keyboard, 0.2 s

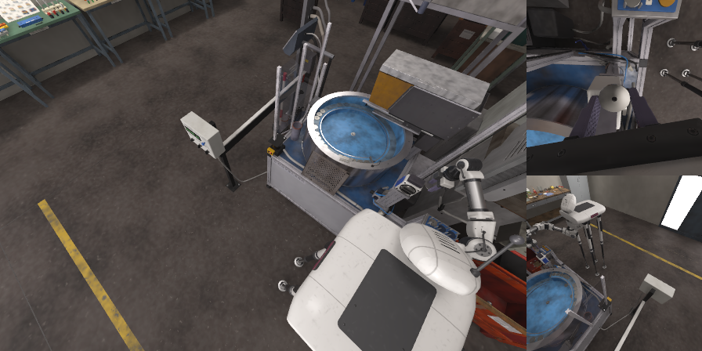R 928 980 450, 1 100 0, -43 0 -90, 44. Base. Camera 1235, -1 88 47, 100 1 0

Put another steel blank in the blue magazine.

> d29 f2 s38 e4 x10
